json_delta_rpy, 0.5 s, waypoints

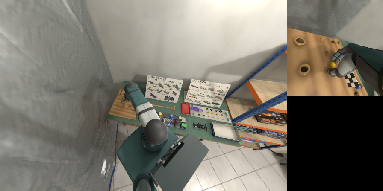R 674 -160 24, 6 -3 -100, 97 -25 7, 30, tips 15 24 124, 24 70 125, 6 70 125. Base. Camera -4 125 1053, 45 -38 -81, -65 -76 0

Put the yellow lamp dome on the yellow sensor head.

{"arm": {"position": {"x": 0.5, "y": -0.2, "z": -0.2}, "rotation": {"roll": -0.1, "pitch": -0.1, "yaw": -0.2}, "grip": 0.21, "thumb": {"thumb_x": 0.0, "thumb_y": 3.9, "thumb_z": 0.0}, "index": {"index_x": 0.0, "index_y": -6.1, "index_z": 0.0}, "middle": {"middle_x": 0.0, "middle_y": -5.9, "middle_z": 0.0}}}
